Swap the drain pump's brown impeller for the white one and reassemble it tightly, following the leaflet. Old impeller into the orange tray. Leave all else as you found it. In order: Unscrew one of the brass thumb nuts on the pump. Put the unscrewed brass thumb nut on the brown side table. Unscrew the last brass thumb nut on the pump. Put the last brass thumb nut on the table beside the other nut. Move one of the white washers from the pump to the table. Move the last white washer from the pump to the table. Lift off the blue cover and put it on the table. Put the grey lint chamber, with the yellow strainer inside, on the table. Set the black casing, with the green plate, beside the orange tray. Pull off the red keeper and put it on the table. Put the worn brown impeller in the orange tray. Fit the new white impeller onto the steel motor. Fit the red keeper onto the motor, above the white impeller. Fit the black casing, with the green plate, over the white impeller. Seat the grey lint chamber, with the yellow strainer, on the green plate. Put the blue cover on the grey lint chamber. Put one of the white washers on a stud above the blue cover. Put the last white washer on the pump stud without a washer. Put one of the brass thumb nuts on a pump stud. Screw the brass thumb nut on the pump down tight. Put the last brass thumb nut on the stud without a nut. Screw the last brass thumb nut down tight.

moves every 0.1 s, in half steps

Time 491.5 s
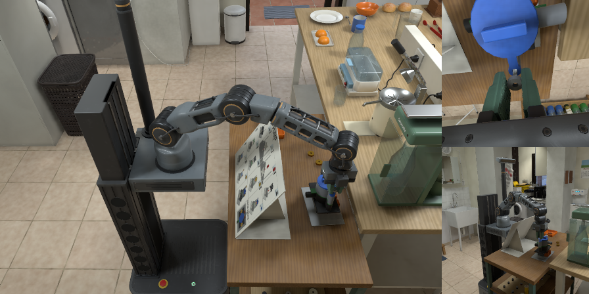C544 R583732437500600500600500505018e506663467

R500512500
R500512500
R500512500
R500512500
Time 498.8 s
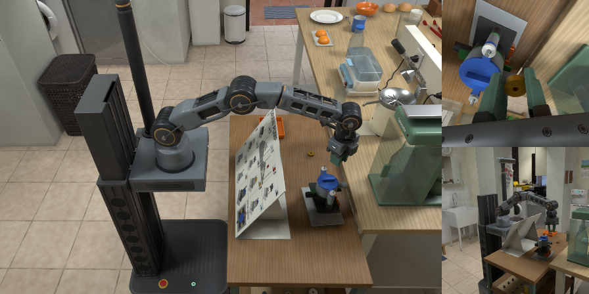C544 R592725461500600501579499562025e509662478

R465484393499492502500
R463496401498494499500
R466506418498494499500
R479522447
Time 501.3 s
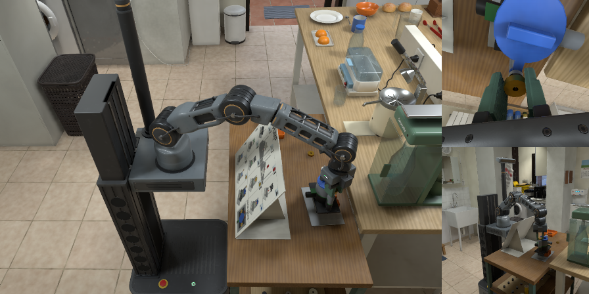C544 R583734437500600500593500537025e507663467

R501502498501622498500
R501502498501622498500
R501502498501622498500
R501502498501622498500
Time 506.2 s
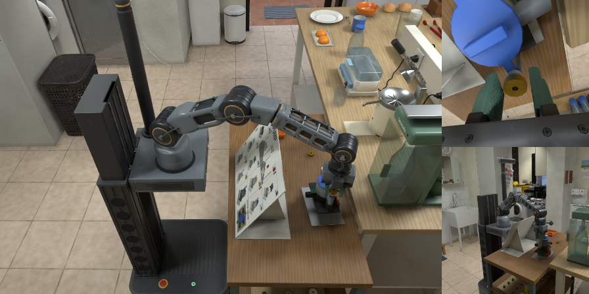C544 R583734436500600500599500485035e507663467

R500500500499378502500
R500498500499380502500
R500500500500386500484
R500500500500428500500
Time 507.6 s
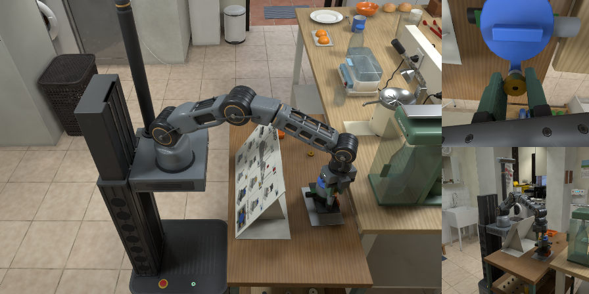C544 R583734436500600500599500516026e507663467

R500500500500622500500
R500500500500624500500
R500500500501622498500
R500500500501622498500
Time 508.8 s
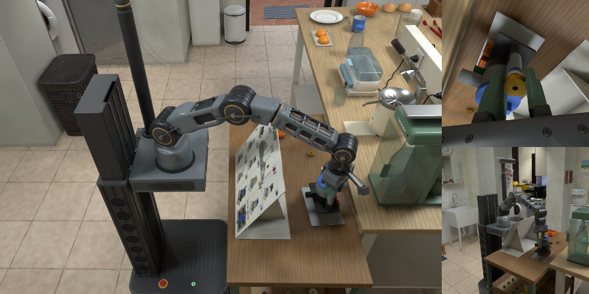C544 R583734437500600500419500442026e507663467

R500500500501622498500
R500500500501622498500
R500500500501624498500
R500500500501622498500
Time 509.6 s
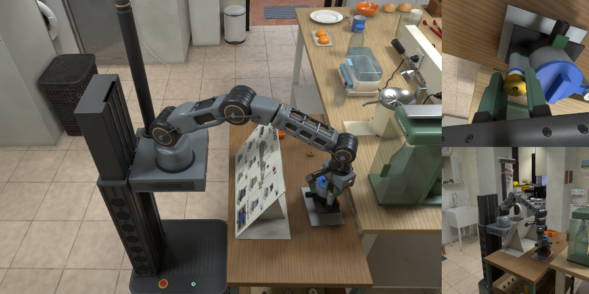C544 R583734437500600500451500587025e507663467

R500500500501572498500
R500500500500528500500
hold
hold
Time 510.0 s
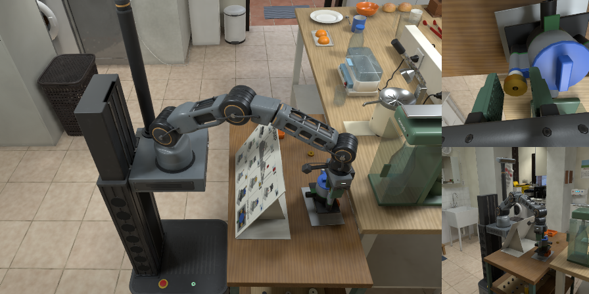C544 R583734437500600500493500600035e507663467

hold
R500500500500450500500
R500500500500400500500
R500500500500378500500
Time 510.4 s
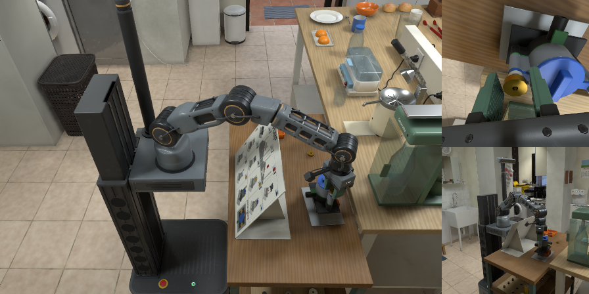C544 R583734437500600500449500586035e507663467

R500500500500378500500
R500500500499378502500
R500500500497378501500
R500500500498378499500
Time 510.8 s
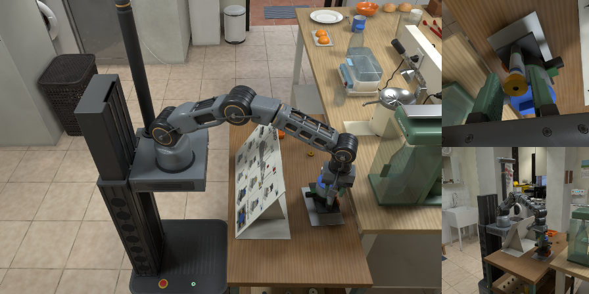C544 R583734437500600500401500514035e507663467

R500500500500378500500
R500500500499378502500
R500500500499378502500
R500500500500378500500
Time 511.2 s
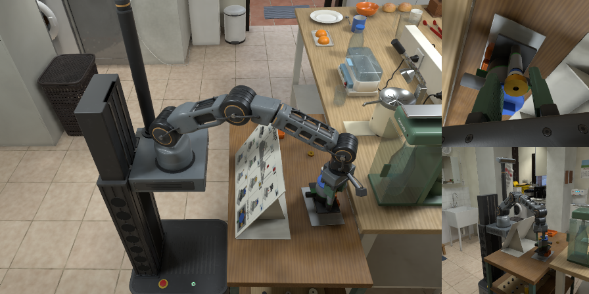C544 R583734437500600500427500431035e507663467

R500500500500378500500
R500500500497378501500
R500500500497378501500
R500498500500378500500
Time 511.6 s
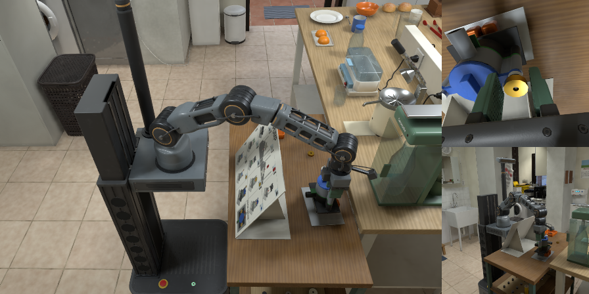C544 R583734437500600500508500400035e507663467

R500498500500378500500
R500500500499378502500
R500500500497378501500
R500500500498378499500
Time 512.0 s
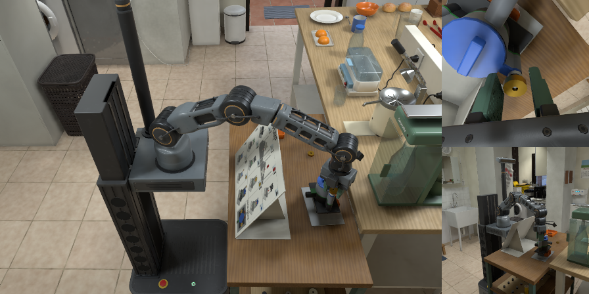C544 R583734437500600500582500443035e507663467

R498500499500378500500
R500500500499378502500
R500500500497378501500
R500500500498378499500
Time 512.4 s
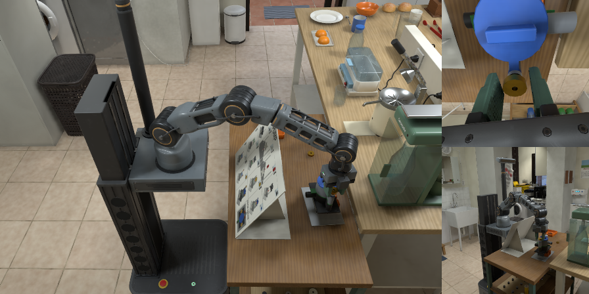C544 R583734437500600500596500529035e507663467

R500500500500386500484
R500500500500428500500
R500500500500472500500
hold
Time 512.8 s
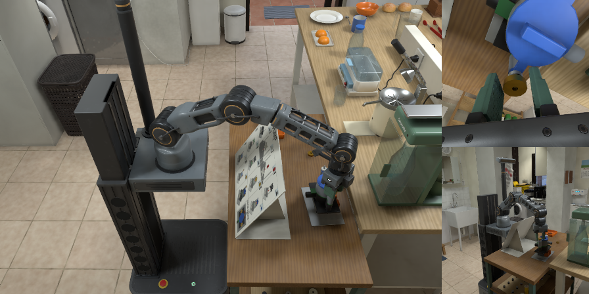C544 R583734437500600500574500567035e507663467

hold
hold
hold
hold
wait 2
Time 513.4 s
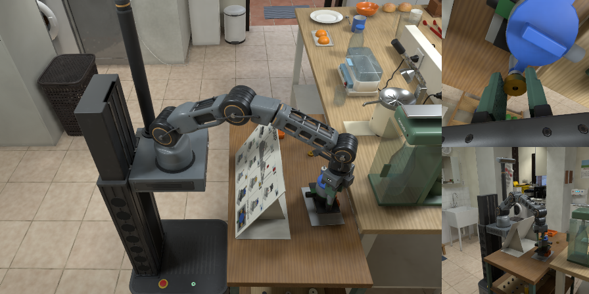C544 R583734437500600500575500567026e507663467

R500500500500550500490
R500500500500598500500
R500500500500620500500
R502500501503622499500
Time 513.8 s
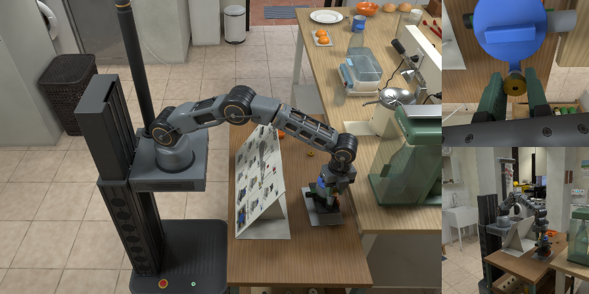C544 R583734437500600500600500505026e507663467

R502500501503622499500
R502500501501622498500
R502500501500620500500
R502500501501622498500
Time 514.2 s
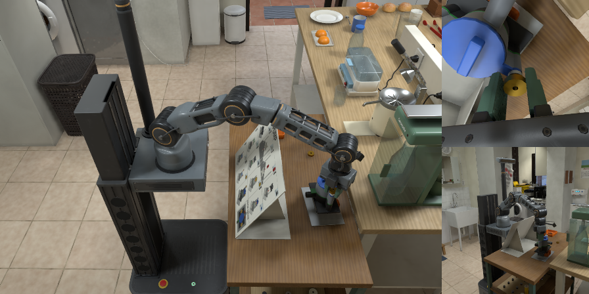C544 R583734437500600500566500425026e507663467

R502500501501622498500
R502500501501622498500
R502500501503622499500
R502500501503622499500
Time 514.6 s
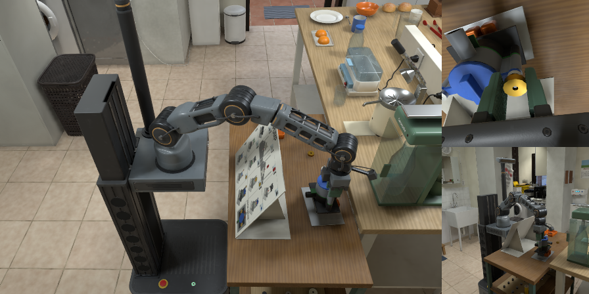C544 R583734437500600500484500401026e507663467

R500500500503622499500
R500500500501622498500
R501500498501624498500
R500500500501624498500
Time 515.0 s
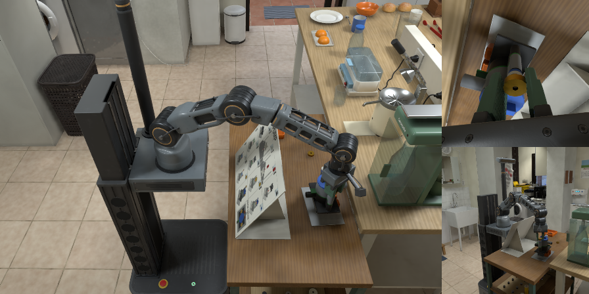C544 R583734437499600499413499451026e507663467

R500500500501622498500
R500500500502622497500
R500500500502620497500
R500500500501622498500
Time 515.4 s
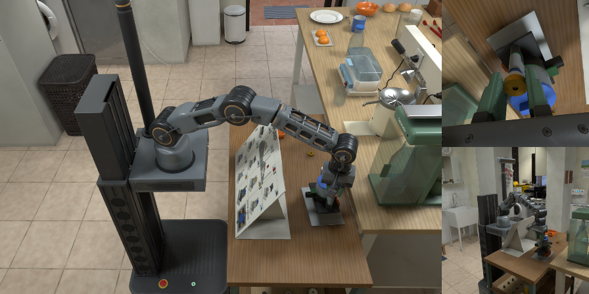C544 R583734437500600500407500537026e507663467

R500500500501622498500
R500500500501622498500
R500500500500622500500
R500500500500614500510
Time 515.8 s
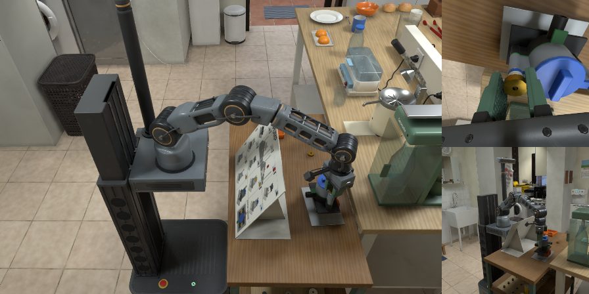C544 R583734437500600500470500596026e507663467

R500500500500572500509
R500500500500528500500
hold
hold
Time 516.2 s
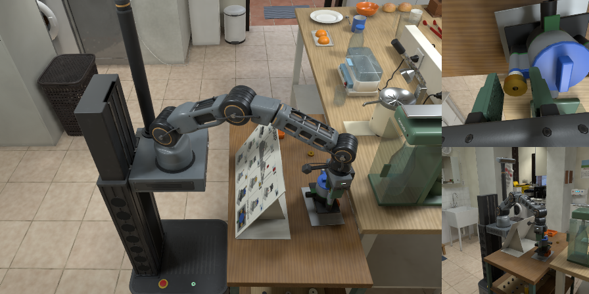C544 R583734437500600500492500600035e507663467

hold
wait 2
R500500500500450500500
R500500500500400500500
R500500500500380500500
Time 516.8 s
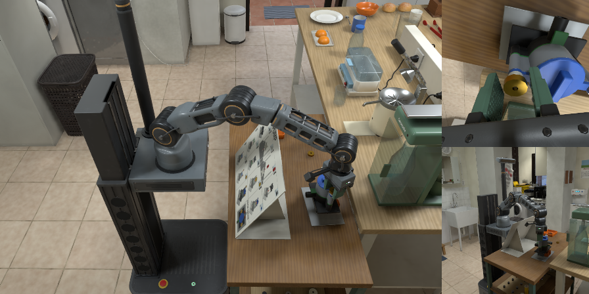C544 R583734437500600500449500586035e507663467

R500500500500378500500
R500500500499378502500
R500500500497378501500
R500500500498378499500
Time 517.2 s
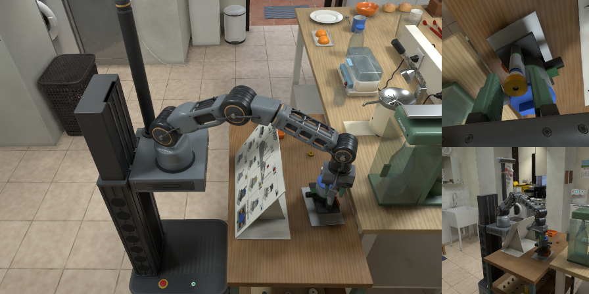C544 R583734437500600500401500514035e507663467

R500500500500378500500
R500498500499378502500
R500500500499378502500
R500500500500378500500
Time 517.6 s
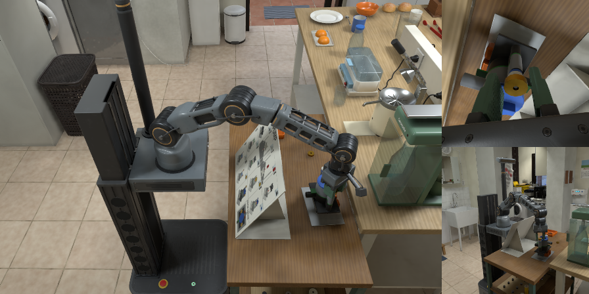C544 R583734437500600500420500440035e507663467

R500500500500378500500
R500500500497378501500
R500500500497378501500
R500500500500378500500
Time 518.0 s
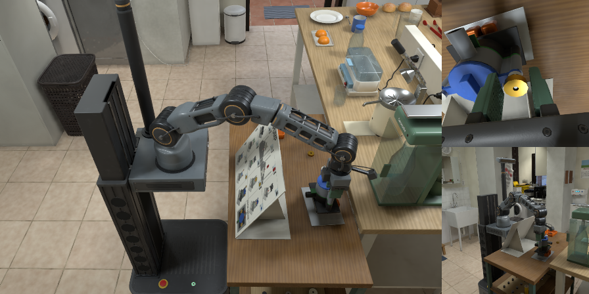C544 R583734437500600500508500400035e507663467

R500500500500378500500
R500500500499378502500
R500498500497378501500
R500500500498378499500
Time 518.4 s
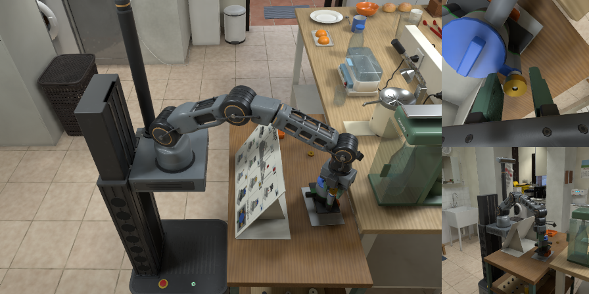C544 R583734437500600500582500443035e507663467

R500500500500378500500
R500500500499378502500
R500500500499378502500
R500500500500378500500
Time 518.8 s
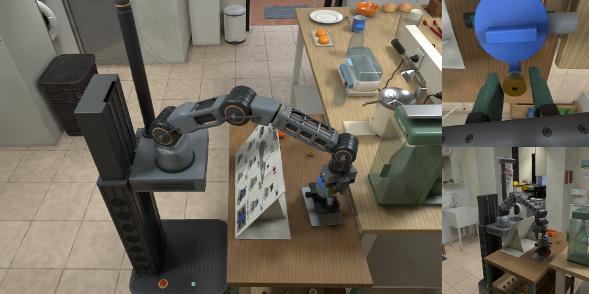C544 R583734437499600500596500529035e507664467

R500500500498386499484
R500500500498428499500
R500500500500472500500
hold
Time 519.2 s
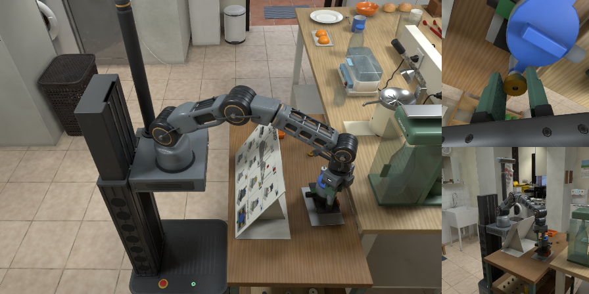C544 R583734437500600500574500567027e507663467

R500500500
hold
hold
R500500500500500500490
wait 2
R500500500500550500500
R502500501500600500500
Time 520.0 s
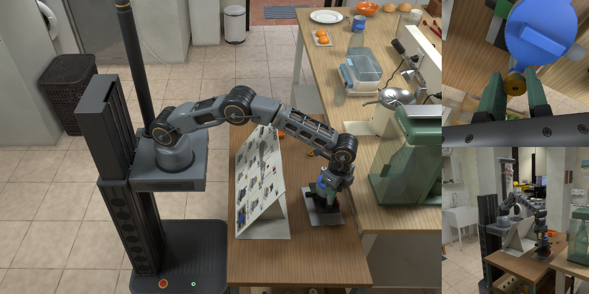C544 R583734437500600500582500557027e507663467

R502500501501622498500
R502500501501622498500
R502500501501620498500
R502500501501620498500
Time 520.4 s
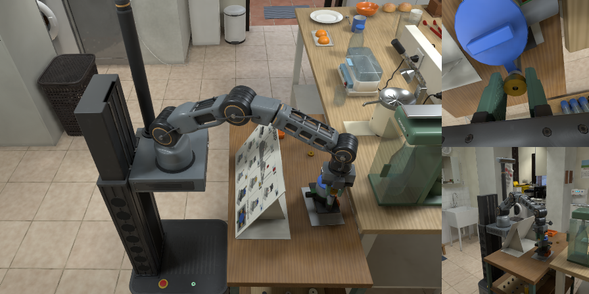C544 R583734437499600500596500472027e507664467

R502500501501622498500
R503500499501622498500
R503500499501622498500
R503500499501624498500
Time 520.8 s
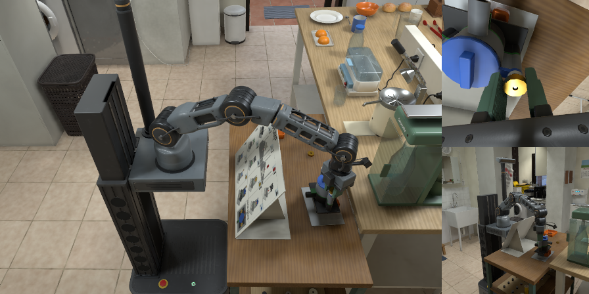C544 R583734437499600500538500408027e507664467

R503500499501622498500
R503500499501622498500
R503500499501622498500
R503500499499622497500
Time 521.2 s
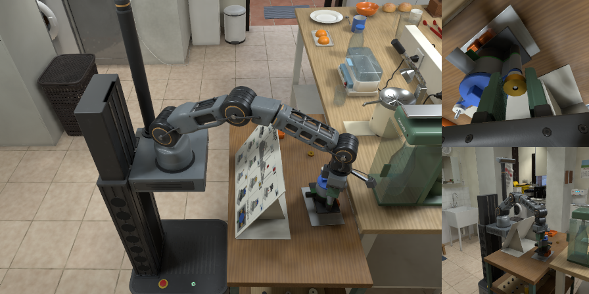C544 R583734437499600500452499412027e507664467

R503500499499622497500
R501500498501622498500
R501500498501624498500
R501500498499622497500
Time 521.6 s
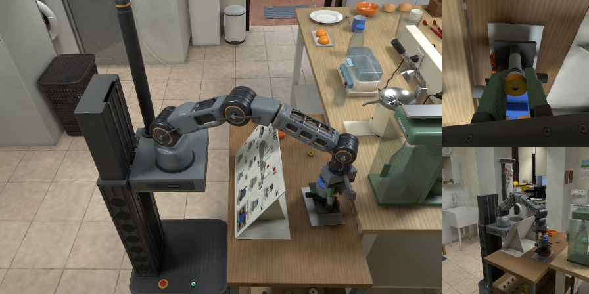C544 R583734437499600500401499483027e507664467

R501500498499622497500
R501500498499622497500
R500500500499622497500
R500500500499622497500
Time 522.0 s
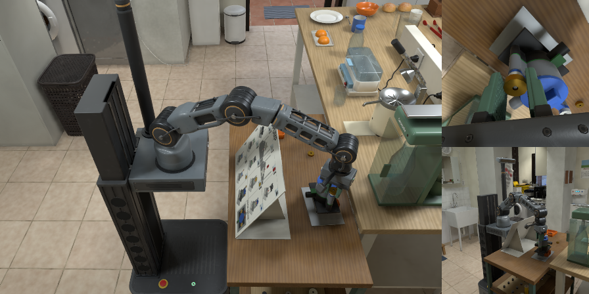C544 R583734437499600500425499566027e507664467

R500500500499622497500
R500500500499614497510
R500500500501572498508
R500500500500528500500
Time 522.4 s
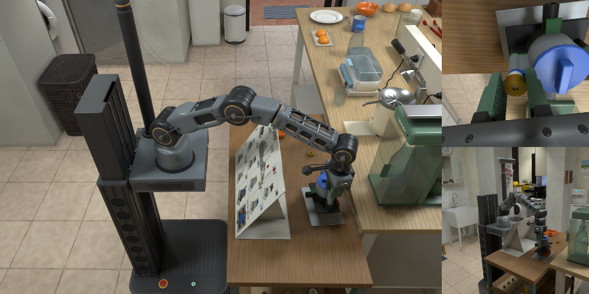C544 R583734437500600500490500599027e507663467

hold
R500500500500500500500
hold
hold
hold
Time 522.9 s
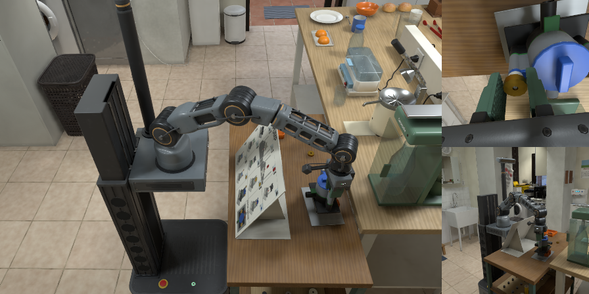C544 R583734437500600500492500600033e507664467

hold
hold
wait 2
R500500500500450500500
R500500500498400499500
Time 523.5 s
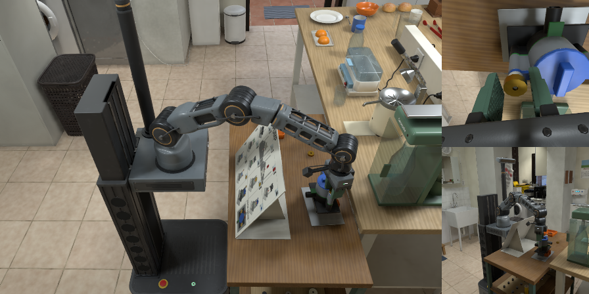C544 R583735437500600500468500595035e507664467

R500500500498380499500
R500500500500380500500
R500500500499378502500
R500500500499378502500
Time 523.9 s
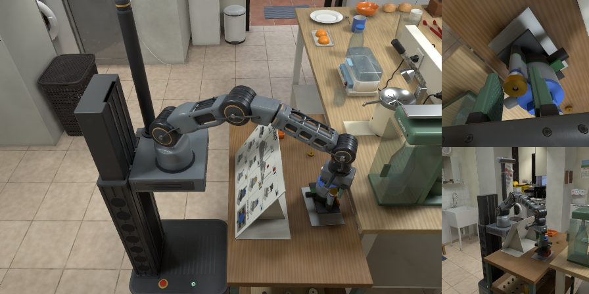C544 R583735437500600500411500546035e507663467

R500498500500378500500
R500500500500378500500
R500500500498378499500
R500500500497378501500
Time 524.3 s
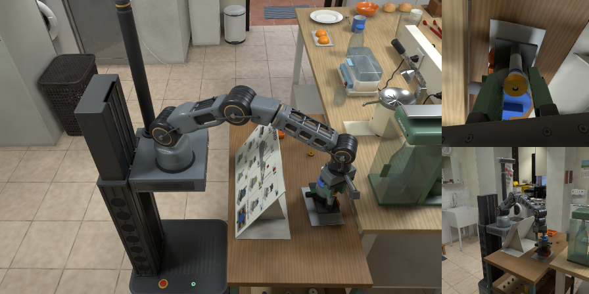C544 R583735437500600500414500449035e507663467

R500500500499378502500
R500500500499378502500
R500500500500380500500
R500500500500378500500
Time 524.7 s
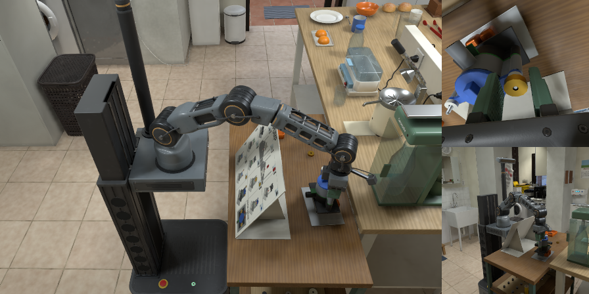C544 R583734437500600500485500401035e507663467

R500500500500378500500
R500500500497378501500
R500500500497378501500
R500500500500378500500
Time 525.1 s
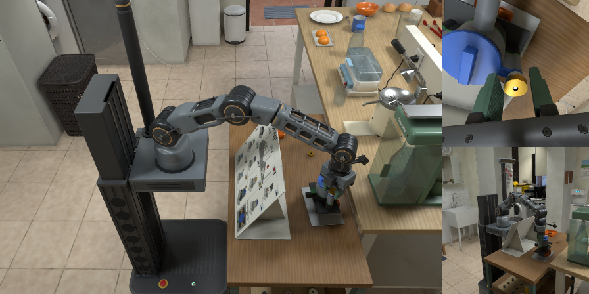C544 R583735437500600500568500427035e507663467

R500500500500378500500
R500500500498378499500
R500498500497378501500
R500498500499378502500
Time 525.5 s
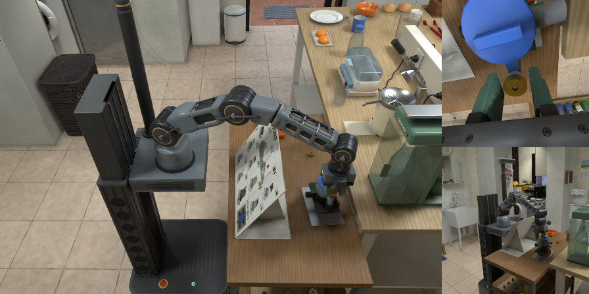C544 R583734437500600500600500507035e507663467

R500500500499378502500
R500502500500386500484
R500500500500428500500
R500500500500474500500
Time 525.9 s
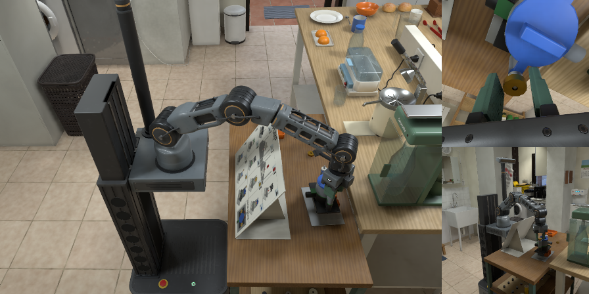C544 R583734437500600500576500565035e507664467

hold
hold
hold
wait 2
R500500500500546500500
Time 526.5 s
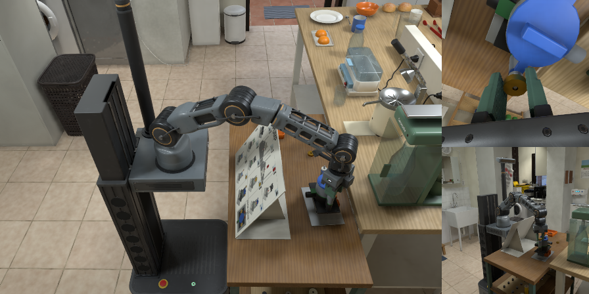C544 R583735437500600500575500567027e507664467

R500500500501592498500
R500500500501612498500
R500500500501612498500
R502500501501614498500
